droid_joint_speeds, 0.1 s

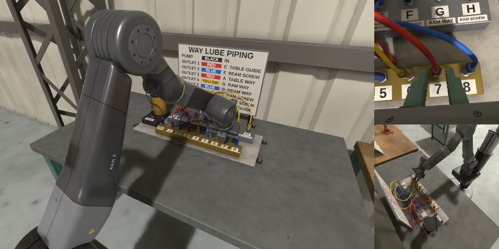R joints 7 39 80 12 29 -20, 686 -120 872, 54 4 -84, 6 -100 0, 24. Torso joints 350. Base. Camera 27 -307 1356, 74 42 -53, 49 -87 0

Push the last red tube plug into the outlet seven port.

[0.03, -0.32, 0.04, -0.07, 0.28, 0.07, 0.78, 0.000, 0.000, 0.000, 0.00]
